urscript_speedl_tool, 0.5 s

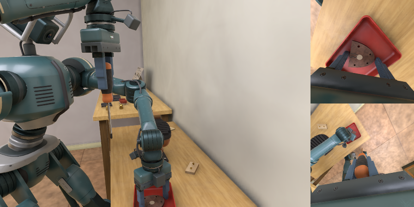R -122 62 493, 0 100 1, -20 1 -98, 27. L -19 453 563, 0 100 0, 83 -1 55, 80. Base. Camera 469, -1 23 97, 100 3 0

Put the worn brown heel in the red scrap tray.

speedl(in_tool([0.000, 0.000, 0.000, 0.00, 0.00, 0.00]), a=5) # right
rq_move(255) # right
speedl(in_tool([0.000, 0.000, -0.063, 0.00, 0.00, 0.00]), a=5) # left
rq_move(69) # left
set_base([0.000, 0.000, 0.000])
